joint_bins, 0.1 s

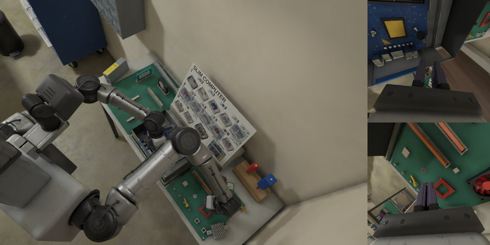R joints 97 3 120 106 -96 -83 41, 358 -483 81, 0 43 -90, 55 -75 -36, 1. L joints 78 1 -92 86 101 -69 -126, 404 -170 122, -34 -35 -88, -37 -81 46, 17. Torso joints 345. Base. Camera 93 -423 1254, 40 19 -90, 57 -82 8

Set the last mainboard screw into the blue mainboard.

132 131 134 129 118 111 137 0 126 129 128 135 115 143 115 46 127 128 128 128
